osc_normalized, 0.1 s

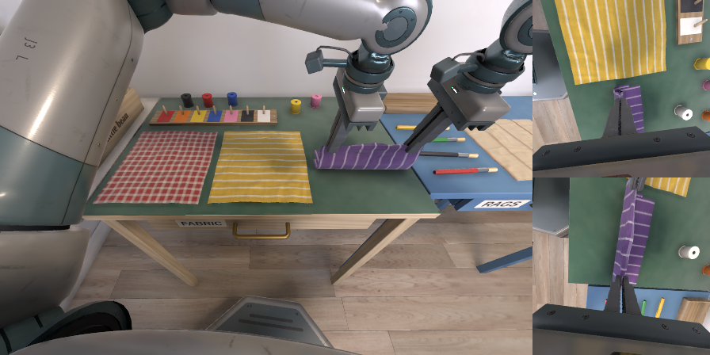R 535 -298 886, 18 3 -98, 98 12 18, 5. L 510 -107 886, 18 2 -98, 98 13 18, 2. Base. Camera 132 7 1193, 64 8 -76, 12 -99 0

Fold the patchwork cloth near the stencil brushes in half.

[-0.035, -0.004, -0.035, 0.004, -0.023, -0.001, 0.94, -0.037, -0.005, -0.038, 0.008, -0.023, 0.000, 1.00, 0.000, 0.000, 0.000]
